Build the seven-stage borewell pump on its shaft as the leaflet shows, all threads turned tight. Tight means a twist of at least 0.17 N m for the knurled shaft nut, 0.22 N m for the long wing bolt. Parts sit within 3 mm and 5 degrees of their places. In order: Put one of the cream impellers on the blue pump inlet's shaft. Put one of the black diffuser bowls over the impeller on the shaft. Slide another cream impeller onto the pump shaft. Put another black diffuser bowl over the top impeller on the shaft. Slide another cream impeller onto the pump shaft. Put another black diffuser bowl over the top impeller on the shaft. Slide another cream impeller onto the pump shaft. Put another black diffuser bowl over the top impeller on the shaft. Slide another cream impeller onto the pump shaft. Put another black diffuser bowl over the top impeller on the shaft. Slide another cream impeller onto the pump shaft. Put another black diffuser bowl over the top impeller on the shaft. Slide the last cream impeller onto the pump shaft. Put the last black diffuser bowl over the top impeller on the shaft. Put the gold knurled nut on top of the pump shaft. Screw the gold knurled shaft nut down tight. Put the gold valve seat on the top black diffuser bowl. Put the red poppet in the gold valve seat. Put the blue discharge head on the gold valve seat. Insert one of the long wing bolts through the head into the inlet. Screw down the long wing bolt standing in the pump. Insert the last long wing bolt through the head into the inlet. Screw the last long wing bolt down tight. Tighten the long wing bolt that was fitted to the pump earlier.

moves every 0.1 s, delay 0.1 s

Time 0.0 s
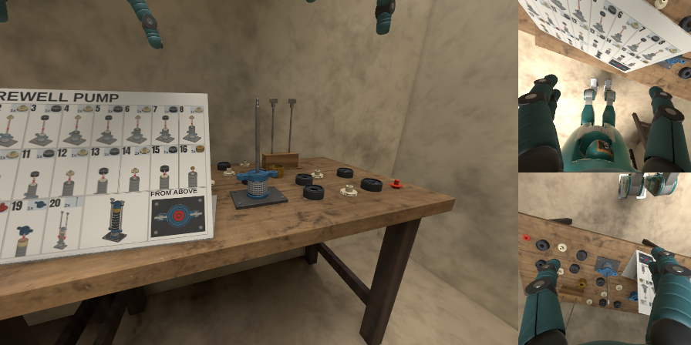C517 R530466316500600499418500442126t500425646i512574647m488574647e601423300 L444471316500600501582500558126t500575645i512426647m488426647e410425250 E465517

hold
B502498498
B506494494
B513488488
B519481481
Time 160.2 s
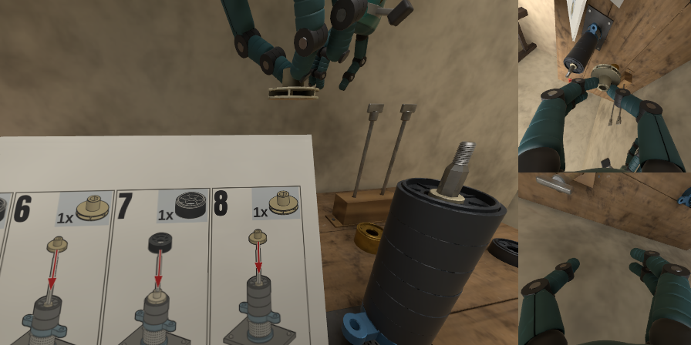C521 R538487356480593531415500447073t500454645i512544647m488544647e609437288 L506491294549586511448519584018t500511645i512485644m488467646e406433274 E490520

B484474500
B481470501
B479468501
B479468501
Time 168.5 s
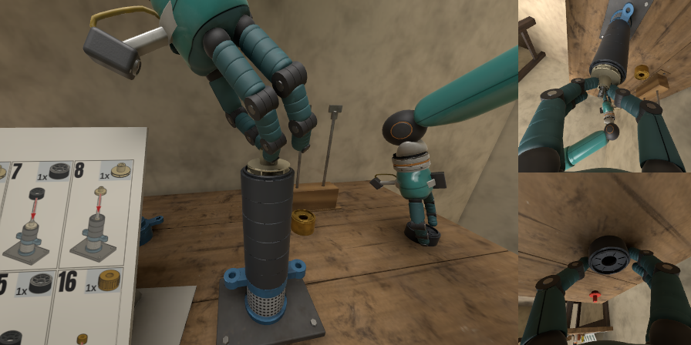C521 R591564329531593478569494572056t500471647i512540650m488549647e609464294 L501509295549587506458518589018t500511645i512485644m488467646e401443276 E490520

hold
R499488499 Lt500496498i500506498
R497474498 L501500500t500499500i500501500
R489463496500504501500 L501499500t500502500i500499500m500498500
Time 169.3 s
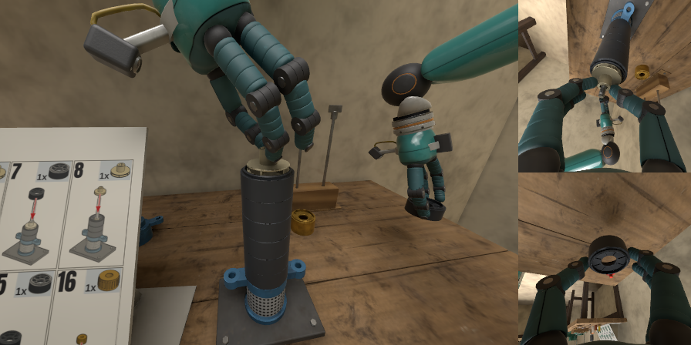C521 R581543324527593475578494562056t500471648i512540650m488549647e612455291 L501508295549587506458518589026t500516645i512481644m488464646e401443277 E490520

R464463485499513500500e493485503 L499498500t500528500i500476502m500480500
R463463485499512501500e492487504 L499490500m500486500
R463465484499512500500e491488505 L499482501m500495500
R463466484499512500500e489487505 L495473503500499501500t500504500m500502500e499493496
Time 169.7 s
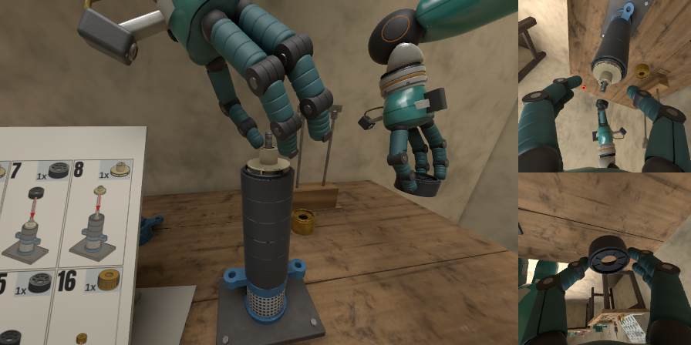C521 R563525316521593470590494544056t500471648i512540650m488549647e608448292 L501504295549587506458518589076t500544645i512458647m488445647e401441275 E490520

R462468484499512501500e487487506 L487470506500496501500m500505500e491484487
R460469483499512500500e486486506 L473474512500491502500i500499500m500507500
R460468483500512500500 L462478518501487503500m500507500
R459471483499512500500 L456487521500485504500m500506500
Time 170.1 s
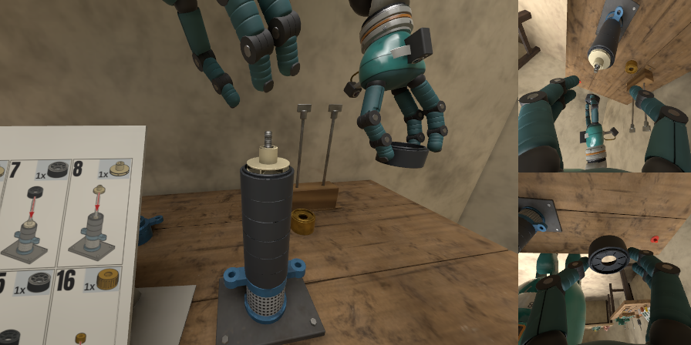C521 R546510309516593466596494527056t500471648i512540650m488549647e602441295 L490492300545588512447516583074t500545645i512456646m488452647e394435268 E490520

R458473483499513501500 L454492523501484504500
R457475482500513501500 L453495523501484504500
R456476481499512500500 L453496523501484504500e484496479
R454478481499512500500 L454496523500485504500
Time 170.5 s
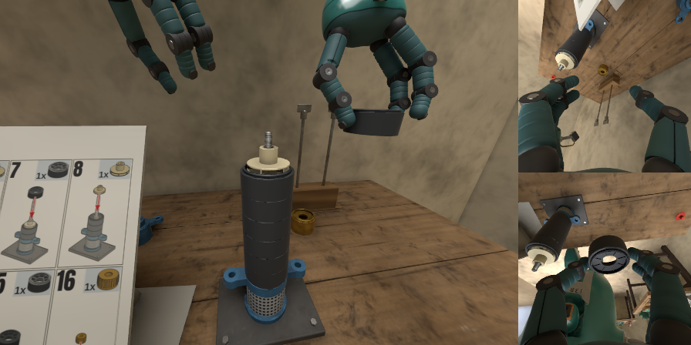C521 R527498301509593464599494508056t500471648i512540650m488549647e592435299 L469490311536590523427512568073t500546645i512456646m488455647e385434258 E490520

R454480481499512501500e471482505 L454497523500485504500
R454481480499512501500e465463495 L454498523501484504500
R456483481500511500500e460448484 L453497523501484504500
R465492485500509500500e465457483 L453497522501485504500
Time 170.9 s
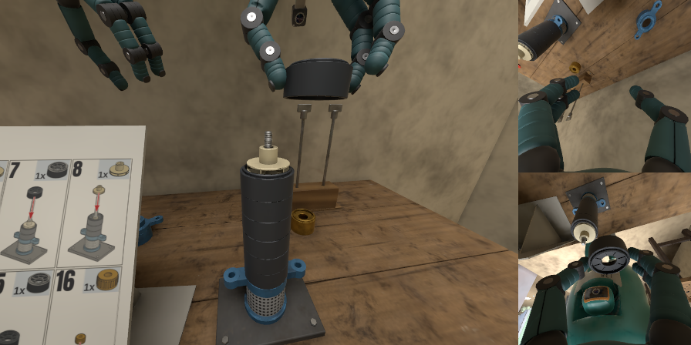C521 R509491293503593462600494493056t500471648i512540650m488549647e581426299 L451488319526592530414508551073t500546645i512456646m488455647e381434252 E490520

R477501491500506501500e476476489 L454498523501485504500
R490503497500503501500e489490495 L455498524501484504500
R498501499 L457498523501485504500
R500500500 L464498518501489503500
